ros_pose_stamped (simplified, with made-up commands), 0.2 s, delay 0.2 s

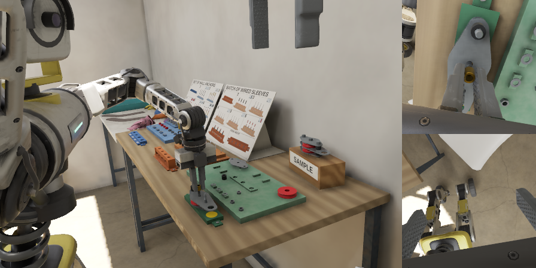R 398 -243 1310, 0 0 -100, 0 -100 0, 110. L 358 258 908, 0 0 -100, 97 23 0, 13. Base. Camera 244 -584 1308, 15 95 -27, 98 -18 -9
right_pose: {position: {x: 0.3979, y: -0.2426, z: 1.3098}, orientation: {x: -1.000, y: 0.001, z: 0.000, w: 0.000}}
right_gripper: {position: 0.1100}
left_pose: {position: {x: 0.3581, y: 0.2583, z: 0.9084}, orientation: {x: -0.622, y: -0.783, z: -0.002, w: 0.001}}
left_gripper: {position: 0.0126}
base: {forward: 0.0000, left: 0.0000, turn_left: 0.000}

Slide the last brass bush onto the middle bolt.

left_pose: {position: {x: 0.3579, y: 0.2583, z: 0.8901}, orientation: {x: -0.622, y: -0.783, z: -0.001, w: 0.003}}
left_gripper: {position: 0.0000}
